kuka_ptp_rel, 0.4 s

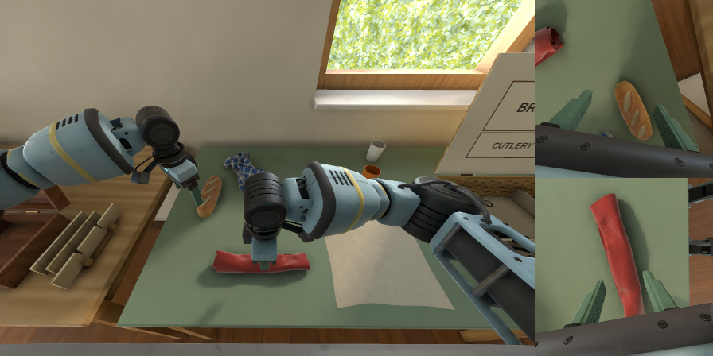R joints 99 14 -84 112 76 -97 7, 372 6 88, 0 0 -100, -100 1 0, 55. L joints 109 43 -84 97 86 -93 14, 526 230 137, -1 0 -100, 63 77 0, 90. Torso joints 421. Base. Head 0 45. Camera 188 0 532, 71 0 -70, 0 -100 0

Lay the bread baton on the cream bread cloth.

R: PTP_REL {A1 -0.23, A2 -0.20, A3 -0.26, A4 -0.35, A5 -0.32, A6 0.19, A7 -0.13}
R: GRIP(72.2)
L: PTP_REL {A1 -0.40, A2 -0.95, A3 -0.01, A4 -1.98, A5 -0.41, A6 0.31, A7 2.01}
